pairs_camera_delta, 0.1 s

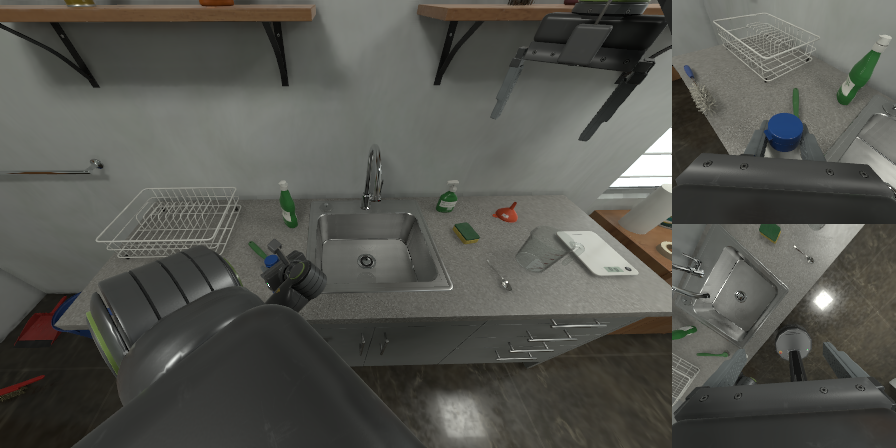R 316 -162 356, 0 71 71, 72 49 -49, 110. L -187 118 668, -60 -2 80, 70 -51 51, 39. Camera 1652, 0 -71 -71

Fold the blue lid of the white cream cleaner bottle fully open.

R: position x=+0 y=+0 z=-1 | L: position x=-2 y=-1 z=-1 rotation rx=+3.7 ry=-2.9 rz=+2.8 grip=-10
